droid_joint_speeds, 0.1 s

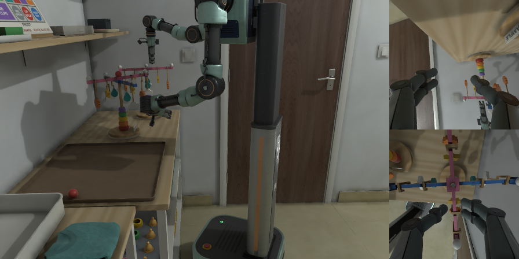R joints 59 5 50 2 -107 53, 676 -285 1180, 3 -1 -100, 55 -84 2, 24, tips 0 -21 145, 12 20 146, -12 20 146. L joints -6 3 83 70 -71 163, 425 55 956, 25 -87 -43, 97 19 17, 62, tips 0 40 146, 12 -39 146, -12 -39 147. Torso joints 932. Base. Camera -372 1358 1390, 40 -86 -33, -91 -42 -2

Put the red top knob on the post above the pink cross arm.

[0.03, -0.01, -0.03, -0.01, 0.00, 0.00, 0.81, 0.000, 0.000, 0.000, 0.000, 0.000, 0.000, 0.000, 0.000, 0.000, 0.00, 0.00, 0.00, 0.00, 0.00, 0.00, 0.51, 0.000, 0.000, 0.000, 0.000, 0.000, 0.000, 0.000, 0.000, 0.000, 0.000, 0.000, 0.000, 0.00]
